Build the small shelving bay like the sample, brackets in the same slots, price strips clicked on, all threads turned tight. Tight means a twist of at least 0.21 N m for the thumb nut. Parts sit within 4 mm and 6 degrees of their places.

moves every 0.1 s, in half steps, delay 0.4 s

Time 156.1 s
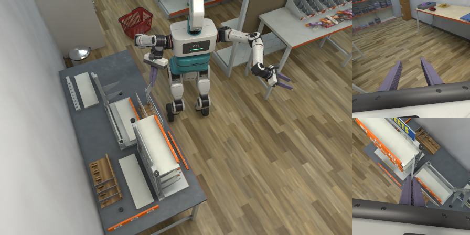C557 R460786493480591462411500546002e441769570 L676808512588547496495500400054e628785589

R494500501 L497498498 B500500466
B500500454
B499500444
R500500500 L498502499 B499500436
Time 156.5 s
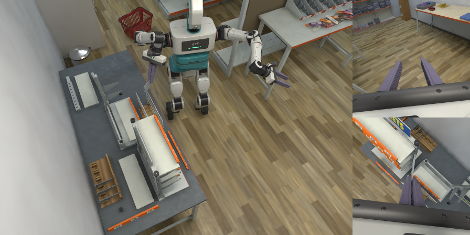C557 R458786498479591464413499549002e440769574 L674808513588547494494500400054e626785591

R499498502 L498500499 B500500431
B500500427
L498500499 B500500426
R501500503 B500500427
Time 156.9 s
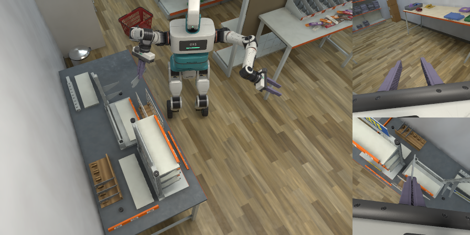C557 R437786508474591467420499560002e430769586 L654808494586547483480500402054e617785578

B500500431
B500500438
B500500446
R501498498 B500500456
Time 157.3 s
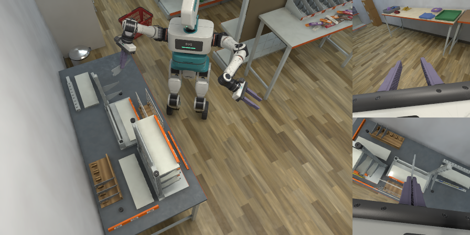C557 R408786531468591473435500576002e419769609 L616808469581547464459500409054e598785559

R502498497 L504500501 B500500468
B500500480
hold
R502500497 L504502501
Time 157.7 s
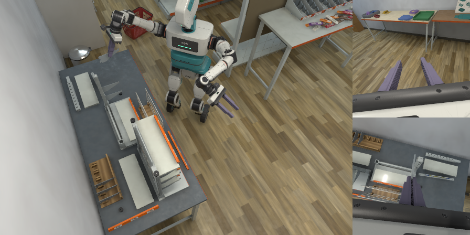C557 R387786556463591480451500587002e412769630 L579808455572547449443500418054e579785546

hold
hold
R499500502
hold
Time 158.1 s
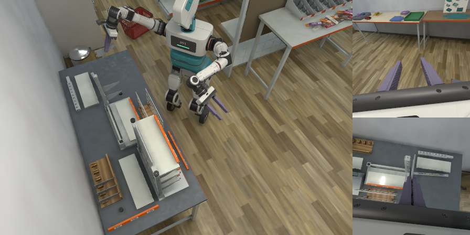C557 R381786565462591482457500590002e412769638 L566808452569547444437500422054e572785543

hold
R501504498
R502530494e488506514
R501560488e477514520
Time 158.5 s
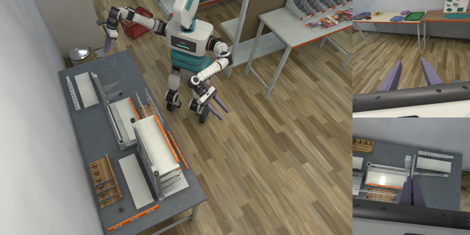C557 R382786564462591482457499590002e412769637 L567808452569547444437500422054e573785543

R499582487e467528521
R499594487e463536519
R499598487
R499598490
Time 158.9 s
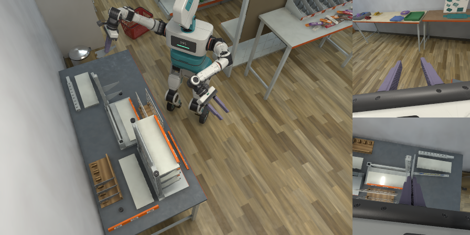C557 R382789564462591482457499590002e411769638 L567808452569547444437500422054e573785543

R498596492
R498594492498502499500
R499582490
R499568490500500500500
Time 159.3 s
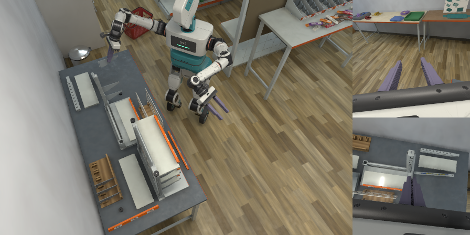C557 R382808561461591482457499590002e403776642 L567808452569547444437500422054e573785543

R494546491
R488528489
R481512489
R478502490
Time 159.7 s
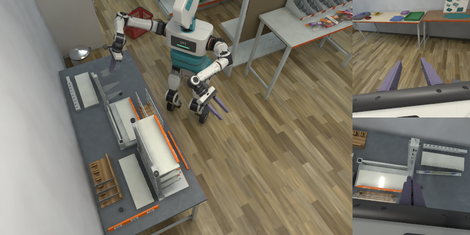C557 R381829559462591482458500591002e398785644 L567808452569547444437500422054e573785543

R487498494
R497498498499500502500
hold
hold
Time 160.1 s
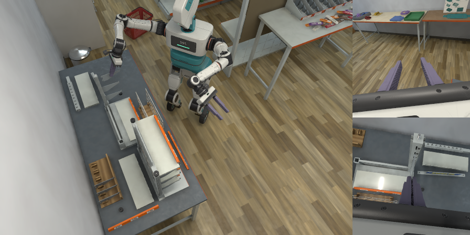C557 R379836557462591482458500591002e397788642 L567808452569547444437500422054e573785543

R498498499
R494498498
R491498496499500502500
R489498495
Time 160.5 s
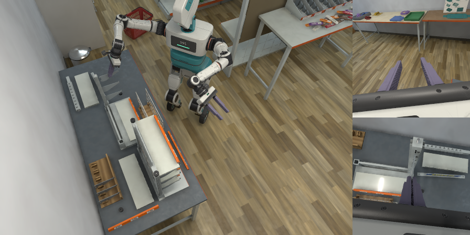C557 R377836556461590482457500591002e397788642 L567808452569547444437500422054e573785543

R489498495
R489498495
R491498496
R492500497
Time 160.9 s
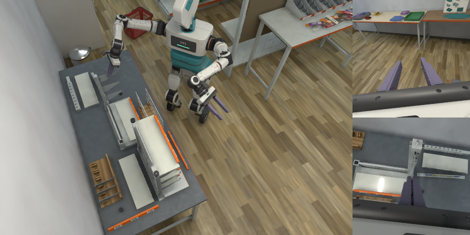C557 R376836555461590482458500591002e397788642 L567808452569547444437500422054e573785543

R497504498
R498506499
R500508500e502496501
R501512503
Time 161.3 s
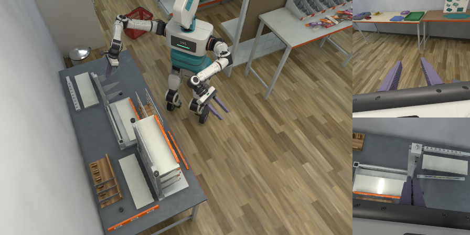C557 R373835554461590482458500591002e397788641 L567808452569547444437500422054e573785543

R502508501
hold
hold
R500500500500500500516
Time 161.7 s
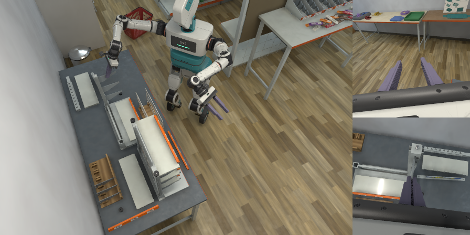C557 R373837554461590482458500591002e397788641 L567808452569547444437500422054e573785543

hold
hold
hold
hold
hold
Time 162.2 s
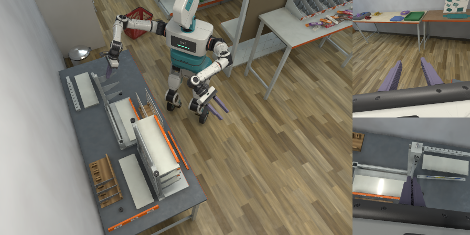C557 R373838554460590481457500591002e397788641 L567808452569547444437500422054e573785543

R509478504
R520456506
R523448508
R517454511498498499500
R498452513498492499500
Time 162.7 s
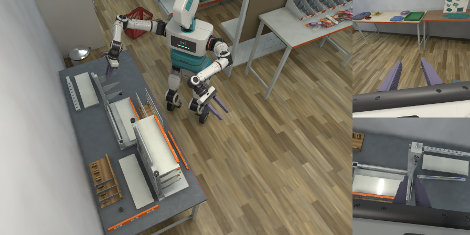C557 R373838554460590481457500590018e397788641 L567808452569547444437500422054e573785543

R480448515497484498500
R463442519494478498500
R454436522492474497500
R457438521494476498500
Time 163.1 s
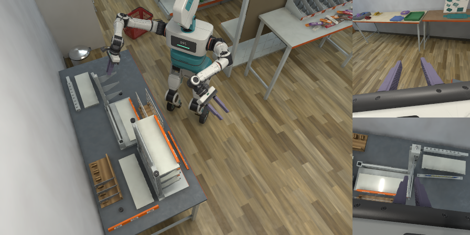C557 R377828556461590481457501590018e398785642 L567808452569547444437500422054e573785543

R466446518496480499500
R476456510496486499500
R482470509497492501500
R491484506
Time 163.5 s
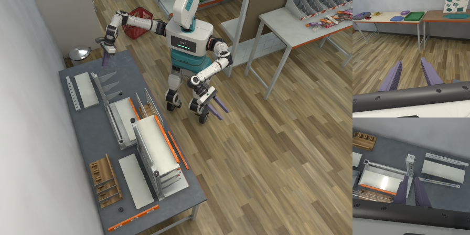C557 R370815560466589471443505582018e397784649 L567808452569547444437500422054e573785543

hold
hold
hold
hold
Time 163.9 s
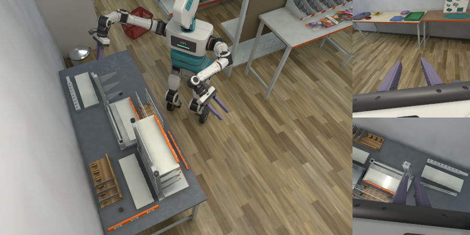C557 R364805563470589465434508575018e397783651 L567808452569547444437500422054e573785543

B501500501
B506500507
B516500518
B527501530
R501502491 L503506495 B538502542
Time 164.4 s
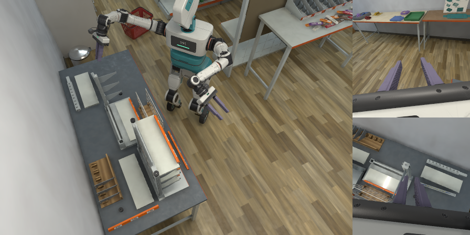C557 R364805564470589465434508575018e397783651 L567808452569547444437500422054e573785543

B547502552
L504502498 B554502561
R501502496 B560503567
B563504571
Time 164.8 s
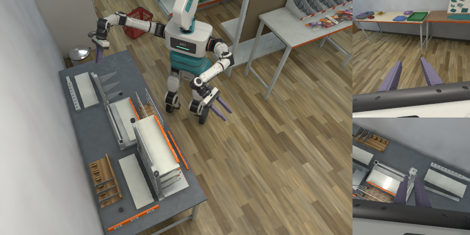C557 R366804550472588463430508571018e395783639 L575808449571547448441500419054e576785540

L504502498 B565505573
B564505572
B561504569
L499500502 B556504564
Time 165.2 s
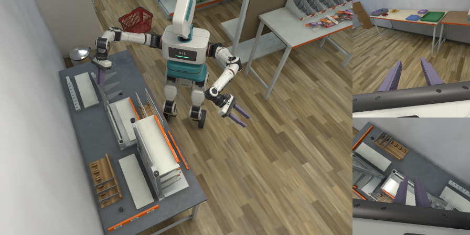C557 R378805501479589459419508558018e391782593 L602808440580547462457500410054e588785529

B550503557
B543502548
R498498503 L499498502 B533501537
B522501525
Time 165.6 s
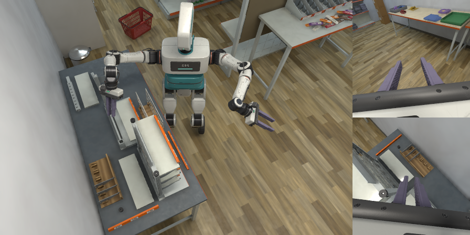C557 R406805445489589455408508539018e398782538 L638808435586547480477500403054e604785519

L496496502 B511500512
R496496507 L494496501
hold
hold
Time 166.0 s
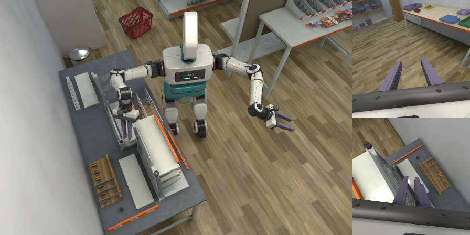C557 R432805411495589454403507524018e409782502 L662809436588547493492500400054e616785515

hold
L503502499
hold
hold
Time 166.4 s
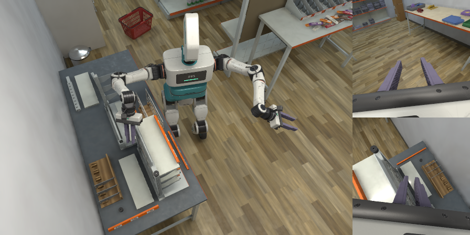C557 R435805408496589454403508522018e411783498 L665808437588547495495500400054e617785514

hold
R499534497501498498500
R497568493501494496500
R489590488500490493500
R483596486499488490500
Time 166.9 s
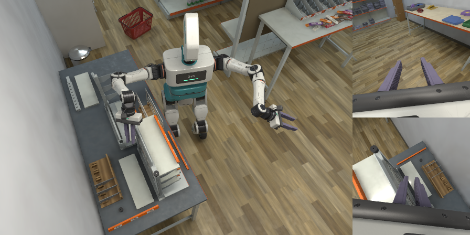C557 R435805408496589454403508522018e411783498 L665808437588547495495500400054e617785514

R474596485498482484500
R465592484498478482500
R458590484497474483500
R457588485497472483500
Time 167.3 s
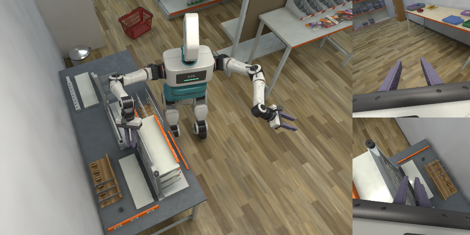C557 R434817406501589454402510518018e405789499 L665808437588547495495500400054e617785514

R460590488496472485500
R465592491493472488500
R477598494491474492500e490530508
R489600495491474496500e495532504
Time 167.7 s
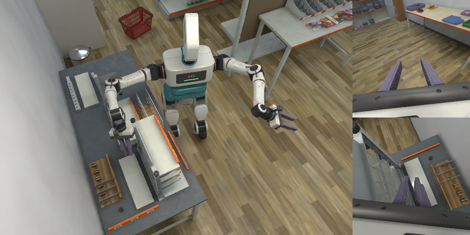C557 R427838403519587454402522502018e397802503 L665808437588547495495500400054e617785514

R504600498491478499500e498532499
R518602502492482502500
R529598503491484503500
R539594502492488504500
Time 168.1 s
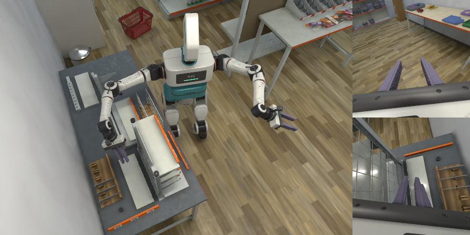C557 R420859401536582457407531481018e394811505 L665808437588547495495500400054e617785514

R551592503494490506500
R555588504496492507500
R553578504496496507500
R548566504496498507500
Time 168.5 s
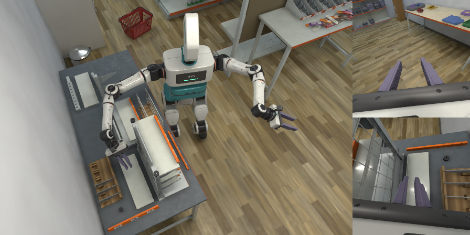C557 R423881400542580457411529465018e394818504 L665808437588547495495500400054e617785514

R534552503498498503500
R521538502499498502500
R509520501
hold
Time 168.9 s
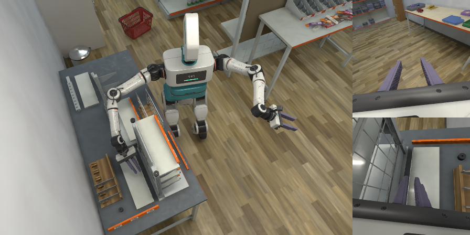C557 R434900401541580456412523459018e396823501 L665808437588547495495500400054e617785514

R500500500
hold
R500504500
R500520500
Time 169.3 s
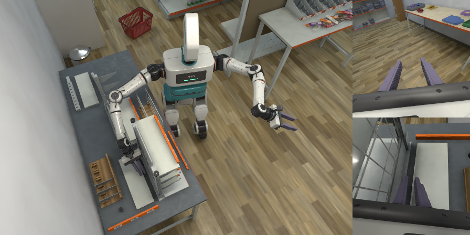C557 R440909402540580456412521458018e398826499 L665808437588547495495500400054e617785514

R499536497
R499540497498500499500
R498538499
R498530499
R500522500
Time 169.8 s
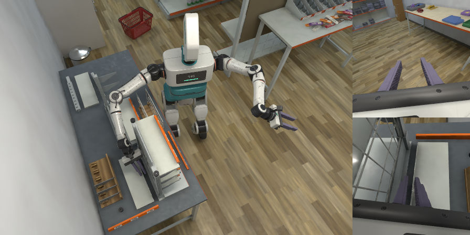C557 R440911402540580456412521458018e398827499 L665808437588547495495500400054e617785514

hold
R500502500
hold
R500500500500500500482
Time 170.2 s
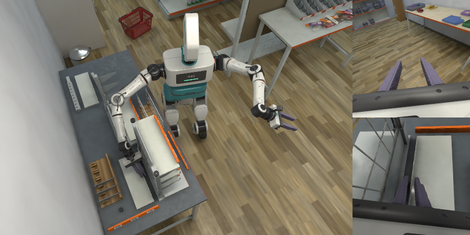C557 R439919401541580455412521457018e400831497 L665808437588547495495500400054e617785514

hold
hold
hold
hold
hold
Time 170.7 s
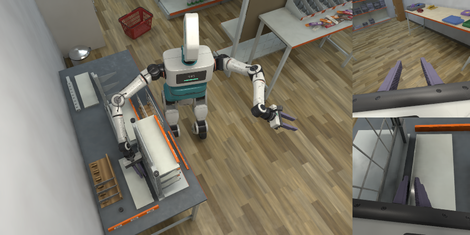C557 R439920401541580455412521457018e400832497 L665808437588547495495500400054e617785514

hold
hold
R500478500
R498454499500500500500
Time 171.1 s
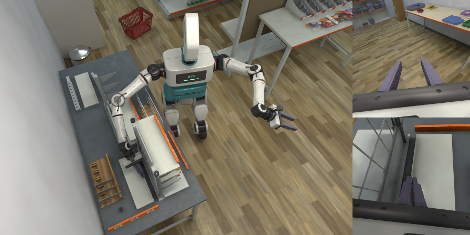C557 R439920401540580455412520457005e400832497 L665808437588547495495500400054e617785514

R488440499504498501500
R474436499507498500500e492466504
R456418497509500501500e491464506
R444410501509498504500e491466506
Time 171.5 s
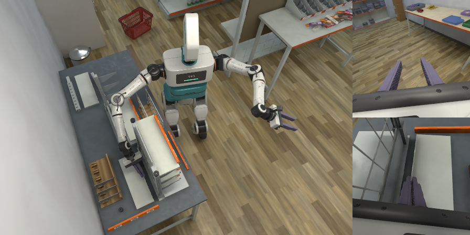C557 R439917401539580455412519457003e400831498 L665808437588547495495500400054e617785514

R440408503509498504500
R442408507511498505500
R446406512508498506500
R449406514507498504500
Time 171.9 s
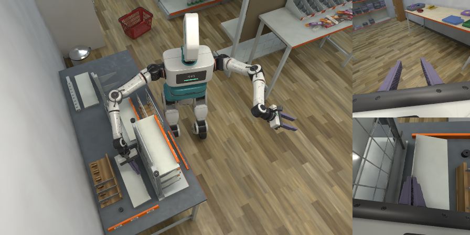C557 R432902401539584461412521458003e398824499 L665808437588547495495500400054e617785514

R452404518507498504500
R455404520505498503500
R459404525505500503500
R461402529503500502500
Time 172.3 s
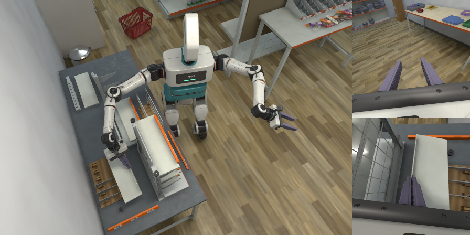C557 R420882404537588469412522458003e397817499 L665808437588547495495500400054e617785514

R464402531
R468404534
R471402536497500501500
R476402539496500499500e489470527
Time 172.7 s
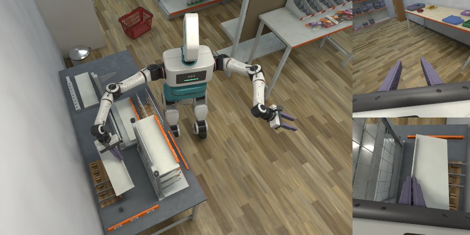C557 R410861409535590474412523459003e397811500 L665808437588547495495500400054e617785514

R478404543491500499500e483476537
R479406546488500497500e479484542
R479408549484502494500
R479410549483502493500
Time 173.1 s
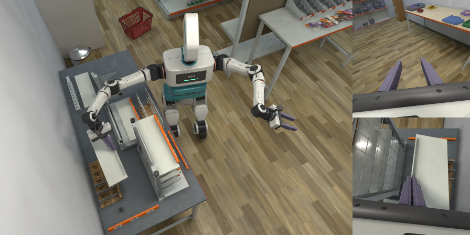C557 R403840417535590473412522459003e396804504 L665808437588547495495500400054e617785514

R477416545483502493500
R477426538483502496500
R480442525488502497500
R486458514
